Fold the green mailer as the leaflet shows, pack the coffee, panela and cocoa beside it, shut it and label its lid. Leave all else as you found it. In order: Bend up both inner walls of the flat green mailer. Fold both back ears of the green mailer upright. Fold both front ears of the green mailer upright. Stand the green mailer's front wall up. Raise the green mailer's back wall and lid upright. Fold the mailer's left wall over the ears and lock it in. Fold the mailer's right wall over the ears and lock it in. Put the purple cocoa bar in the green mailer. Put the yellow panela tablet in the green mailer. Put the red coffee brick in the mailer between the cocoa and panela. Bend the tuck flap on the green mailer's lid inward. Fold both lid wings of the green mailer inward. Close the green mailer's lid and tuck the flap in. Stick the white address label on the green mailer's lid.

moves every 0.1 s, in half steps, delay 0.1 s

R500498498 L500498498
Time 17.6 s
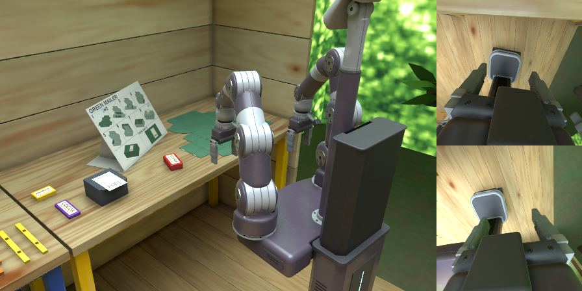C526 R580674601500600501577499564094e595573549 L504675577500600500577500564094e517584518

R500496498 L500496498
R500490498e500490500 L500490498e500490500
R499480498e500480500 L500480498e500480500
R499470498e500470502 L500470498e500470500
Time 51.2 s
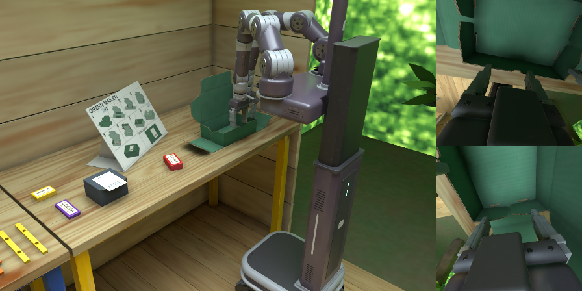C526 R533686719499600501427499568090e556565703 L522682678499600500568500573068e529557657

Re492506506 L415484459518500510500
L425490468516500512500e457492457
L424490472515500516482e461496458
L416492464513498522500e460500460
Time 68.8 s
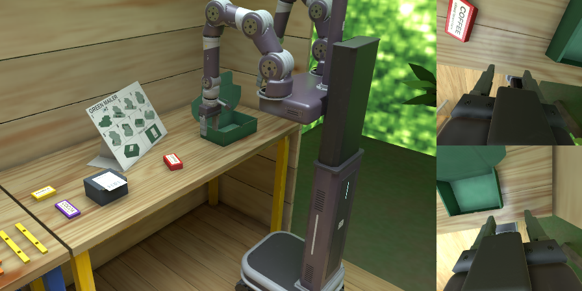C526 R554642716484597515568500573064e585520689 L489672631499600501568500574062e497545625

R526456494490500489500 Le494498501
R530450497493500488500 L502496499500500500500
R533442498491500486503
R542424496485500484500
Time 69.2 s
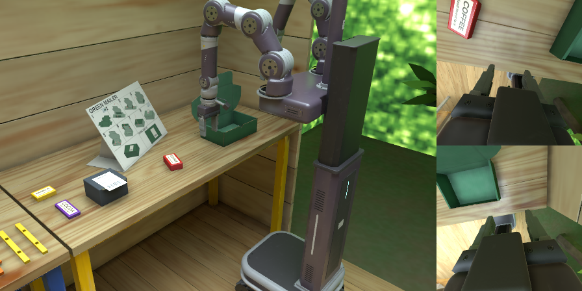C526 R559633715490599510568499574067e590516685 L489672630500600500568500574062e498545624

R542420496483498486500
R528450496488500491500
R511484498495500495500
hold
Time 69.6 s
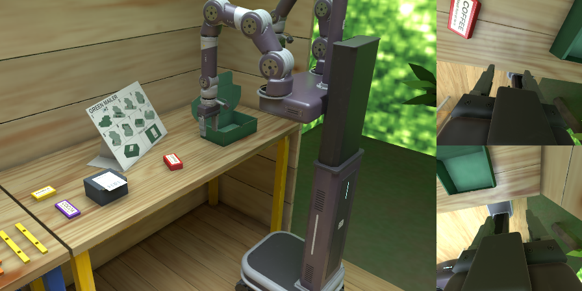C526 R566619714499600500568500574070e598511679 L489672630500600500568500574062e498545624

hold
hold
B503504504
B508510511
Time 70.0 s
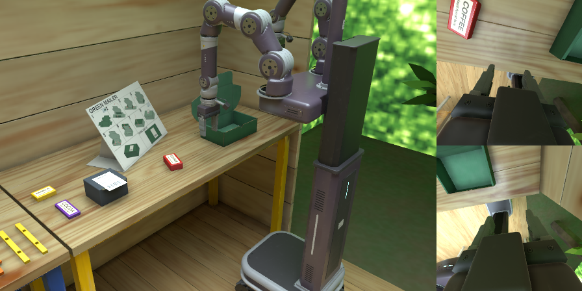C526 R566619715500600500567500574070e598511680 L489672630500600500568500574062e498545624

B514516518
B518521524
B522527530
B527533536
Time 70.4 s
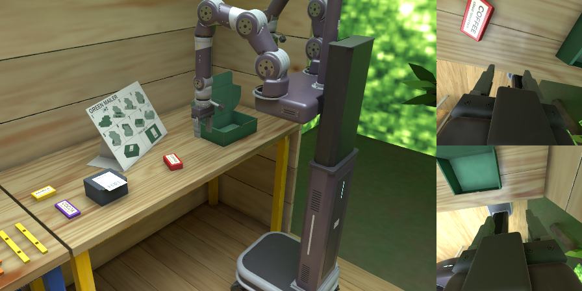C526 R554619712500600500564500577070e587511679 L481671623499600500564500577062e489545618

B531538541
B533542546
B536546550
B539550553
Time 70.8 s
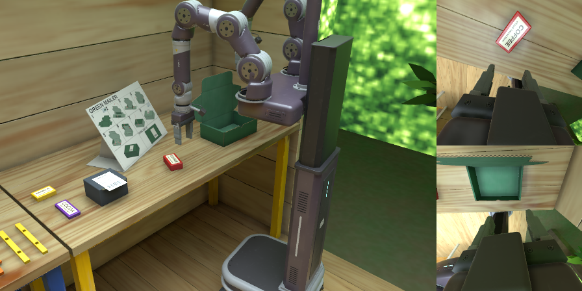C526 R517619702500600500552500585070e551511672 L457672603500600500553500585062e464545597

B541553557
B542555559
B544556561
B544557561
